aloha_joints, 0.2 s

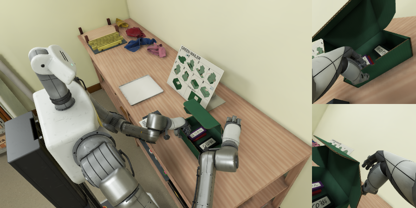R joints 12 49 -26 119 36 -22 22, 632 -207 196, 48 48 -73, 65 36 66, 65, tips 12 10 134, 25 91 135, 7 91 135, -12 92 131. L joints 19 9 -59 114 -20 -91 58, 508 -25 70, 17 -1 -98, -98 7 -17, 15, tips 16 -35 134, 25 -65 135, 6 -67 135, -11 -65 131. Torso joints 797. Base. Camera 92 -659 1016, 30 67 -68, 85 -51 -13
[0.331, 0.162, -1.022, 1.988, -0.352, -1.587, 1.017, 0.14, 0.016, -0.035, 0.134, 0.025, -0.065, 0.135, 0.006, -0.067, 0.135, -0.011, -0.065, 0.131, 0.214, 0.851, -0.459, 2.084, 0.632, -0.386, 0.386, 0.63, 0.012, 0.010, 0.134, 0.025, 0.091, 0.135, 0.007, 0.091, 0.135, -0.012, 0.092, 0.131, 0.797, 0.000, 0.000, 0.000]

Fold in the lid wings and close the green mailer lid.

[0.331, 0.162, -1.022, 1.989, -0.352, -1.587, 1.017, 0.00, 0.017, -0.048, 0.130, 0.024, -0.058, 0.133, 0.006, -0.061, 0.134, -0.011, -0.064, 0.131, 0.213, 0.849, -0.458, 2.084, 0.630, -0.386, 0.387, 0.64, 0.012, 0.009, 0.134, 0.025, 0.091, 0.135, 0.007, 0.092, 0.135, -0.012, 0.092, 0.131, 0.798, 0.000, 0.000, 0.000]
